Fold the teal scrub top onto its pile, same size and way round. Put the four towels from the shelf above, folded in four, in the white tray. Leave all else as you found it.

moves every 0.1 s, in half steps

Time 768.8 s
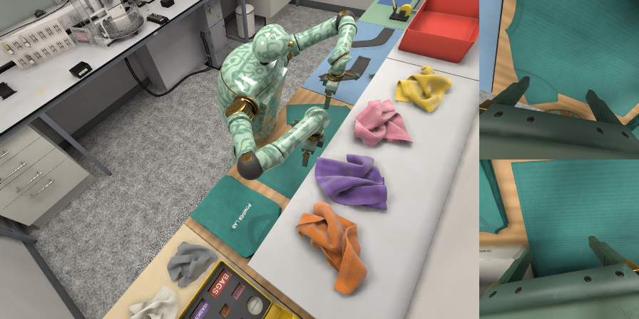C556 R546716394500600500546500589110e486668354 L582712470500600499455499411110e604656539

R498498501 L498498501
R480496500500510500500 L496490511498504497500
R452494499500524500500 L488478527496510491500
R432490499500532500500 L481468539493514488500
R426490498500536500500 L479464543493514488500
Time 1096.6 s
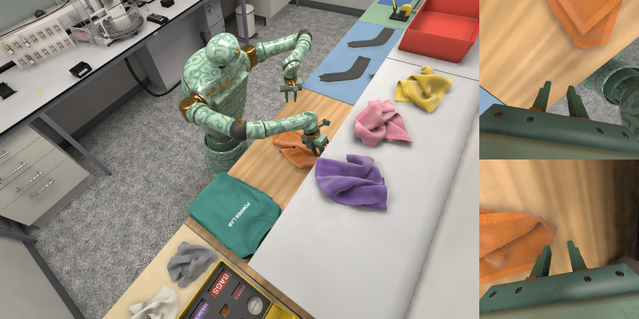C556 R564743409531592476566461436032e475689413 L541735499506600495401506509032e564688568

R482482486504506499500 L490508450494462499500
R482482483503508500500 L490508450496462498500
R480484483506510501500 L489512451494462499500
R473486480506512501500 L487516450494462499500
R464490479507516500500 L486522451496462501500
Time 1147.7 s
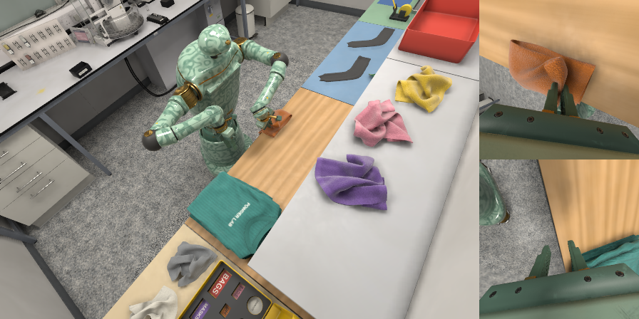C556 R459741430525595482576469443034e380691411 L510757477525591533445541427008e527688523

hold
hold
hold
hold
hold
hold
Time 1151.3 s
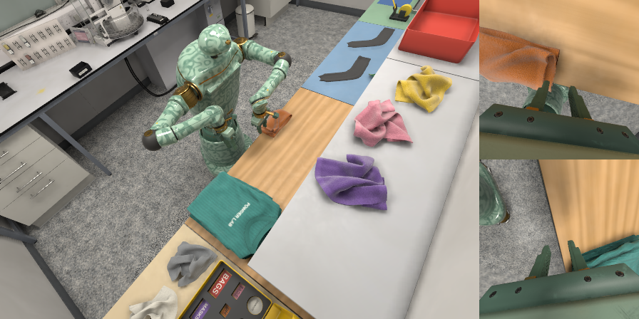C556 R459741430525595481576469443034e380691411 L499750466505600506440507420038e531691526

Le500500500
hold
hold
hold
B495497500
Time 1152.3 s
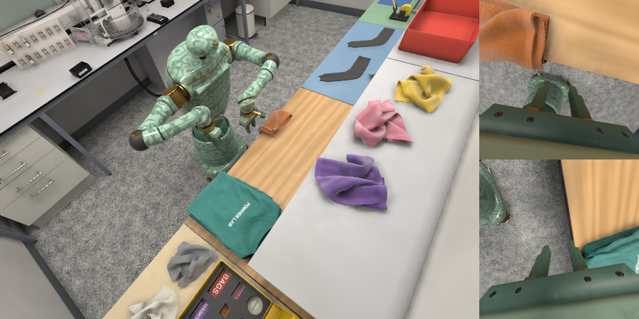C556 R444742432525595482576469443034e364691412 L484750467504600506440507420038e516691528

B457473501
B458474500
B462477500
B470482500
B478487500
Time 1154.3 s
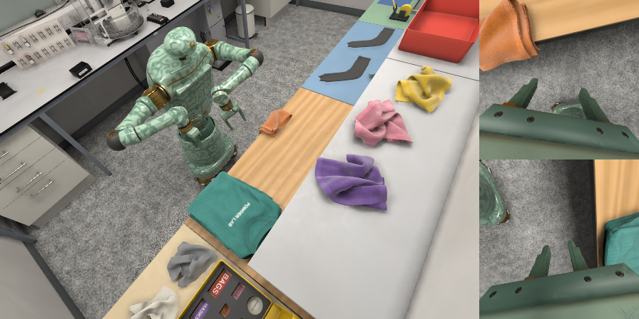C556 R416741434525595482576469443034e337691415 L466752480534593485415523452080e496691539

L520502523494530479500e519516526
L520502523493530480500
L521502522492530479500
L521504522493530478500
L520504523495528476500
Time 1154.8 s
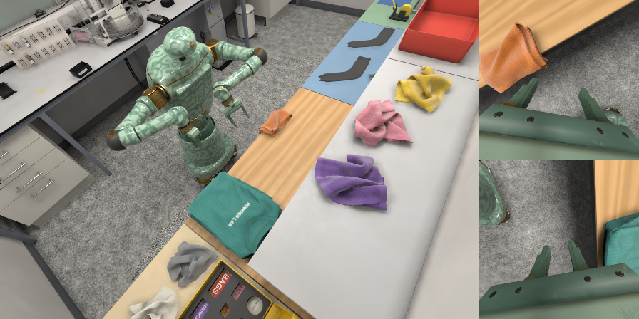C556 R416741434525595482576469443034e337691415 L472753486545583468411538475080e502695547

L521506522498524474500
L524510522502520469500
L525512524502520466500
L525512524502518466500
L525512524503518468500
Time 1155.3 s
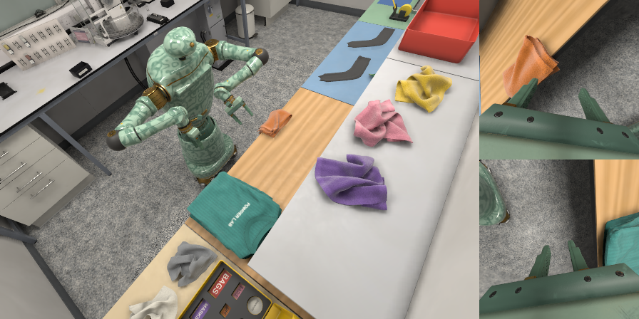C556 R416741434525595482576469443034e337691415 L479756492560568459423563491080e504697551

L524510522503518468500
L522510523503518468500
L522512523505518466500
L522512523505518466500
L524510522502518466500
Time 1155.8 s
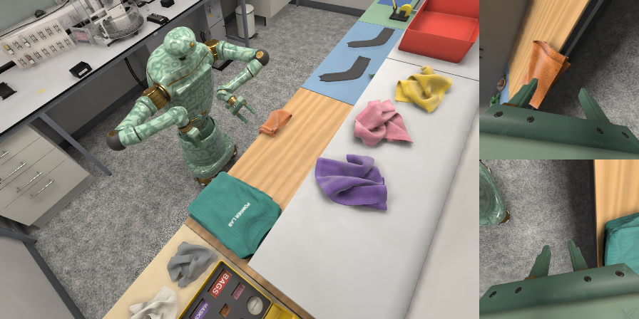C556 R416741434525595482576469443034e337691415 L485759498571550450445583506080e504699552

L526510521502516466500
L527512520501514464500e506536518
L529514516498510464500e508558531
L535516514497506465500e508568541
L538516514495504464500e505562541
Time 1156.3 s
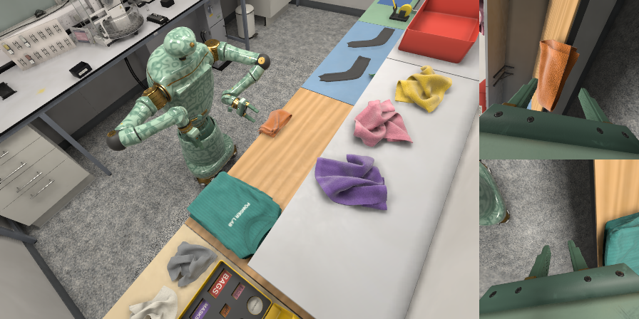C556 R416742434525595482576469443034e337691415 L493763502578525442475596509080e506710559

L532516513497506465500e502550536
L519510508498504477500
hold
hold
hold
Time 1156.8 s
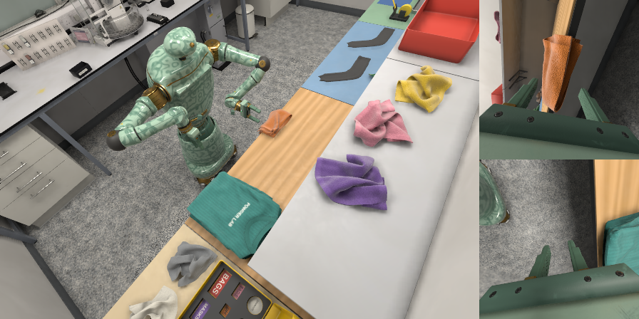C556 R416741434525595482576469443034e337691415 L497765503579514440489599508080e507717564

L513510490495500494506e497510500
L529520478492500489500e495520496
L540518473493500490500e495510494
L543508471495500494500e500494493
L543500468496500495500e501488494
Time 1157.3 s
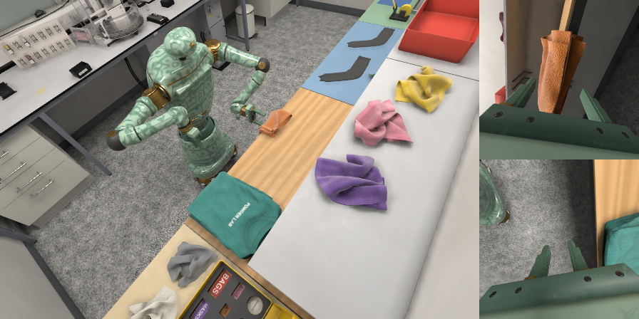C556 R416741434525595481576469443034e337691415 L505768497580505440496600503086e506719562

L540500470498500497500e501490494
L526500481e500492497
Le500496500
hold
L498498501
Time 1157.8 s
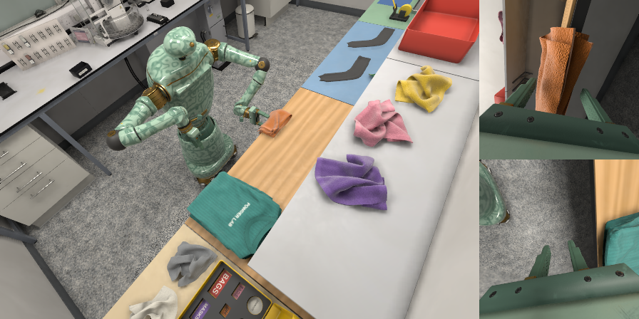C556 R416741435525595481576469443034e337691415 L510768493580503440497600502086e506718562

L498496501
L500482500e507496512
L498466501e510494523
L494462505e508500531
L487466510e507506532
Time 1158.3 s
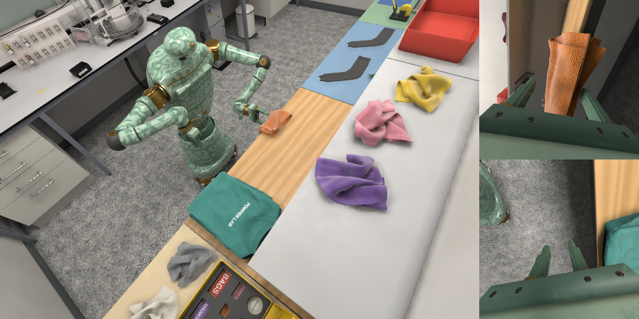C556 R416741434525595482576469443034e337691415 L510762494580504440497600502086e507717566

L488470511
L493472508
L502474499
L510476493
L508484494
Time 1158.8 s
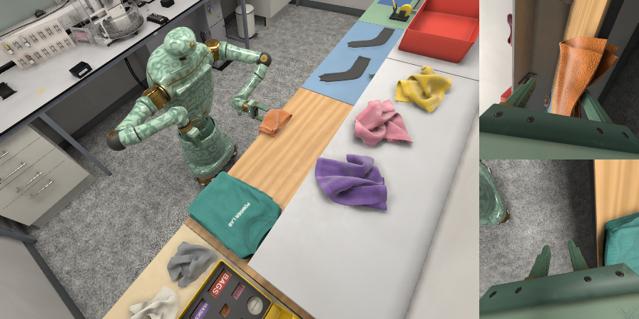C556 R416741434525595482576469443034e337691415 L509755494580504440497600502086e509715570

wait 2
L500498500
hold
L498502501500500500508
L494518505
L490534507
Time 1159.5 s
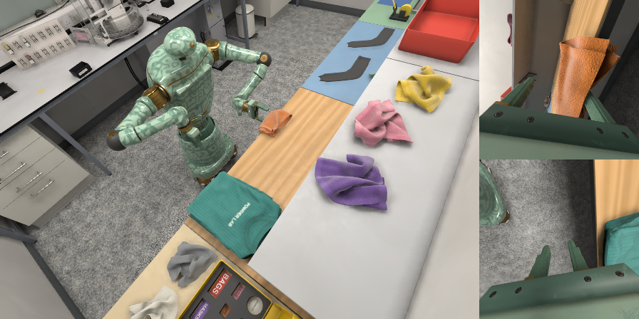C556 R416741434525595482576469443034e337691415 L509757494580504440497600502094e508716570

L495548504
L505550496e489536498
L521532484
L530510477
L522500483e502494496
